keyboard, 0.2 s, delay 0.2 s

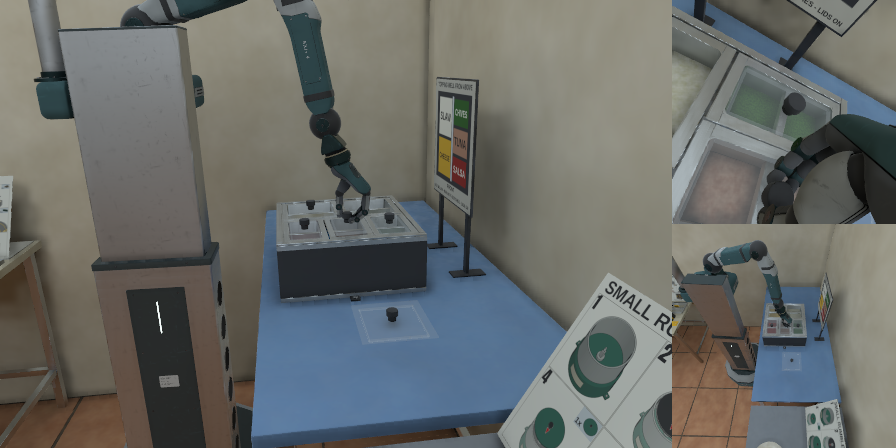R 15 366 1236, -30 95 11, 92 32 -23, 17, tips 14 30 125, 23 63 125, 6 63 126. Base. Camera 1326, -1 30 95, 100 4 0

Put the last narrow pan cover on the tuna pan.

> f2 x15
